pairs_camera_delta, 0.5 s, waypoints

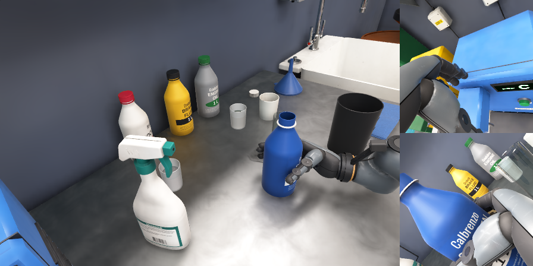R 173 64 565, -95 25 -19, -30 -55 78, 96, tips 17 -13 122, 28 96 126, 6 107 125, -18 107 121. L -190 146 95, 9 80 59, 97 6 -23, 96, tips 17 13 122, 29 -106 123, 6 -107 125, -18 -107 121. Camera 492, -9 -80 -60

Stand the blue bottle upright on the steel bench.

R: position x=+3 y=+0 z=-5 thumb thumb_x=+0 thumb_y=+1 thumb_z=+1 index index_x=+1 index_y=+9 index_z=-2 middle middle_x=+0 middle_y=+0 middle_z=+0 ring ring_x=+0 ring_y=+0 ring_z=+0 | L: position x=+0 y=+0 z=+0
